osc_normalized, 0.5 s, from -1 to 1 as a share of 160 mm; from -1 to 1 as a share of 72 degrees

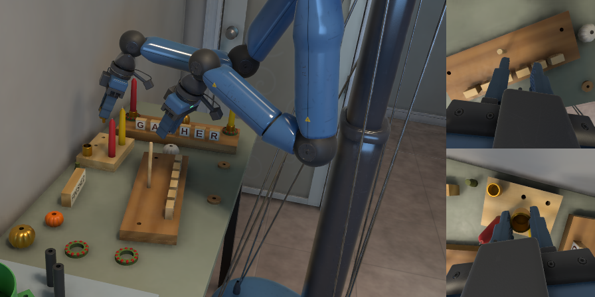R 613 -51 148, 32 12 -94, 41 -91 3, 27. L 378 107 204, 40 -15 -90, -35 -94 0, 33. Base. Camera 61 1308 803, 12 -88 -46, -98 -19 11

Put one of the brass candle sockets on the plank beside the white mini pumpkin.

[-0.489, 0.065, 0.112, 0.003, -0.008, -0.008, 0.63, 0.000, 0.000, 0.000, 0.000, 0.000, 0.000, 0.31, 0.000, 0.000, 0.000]
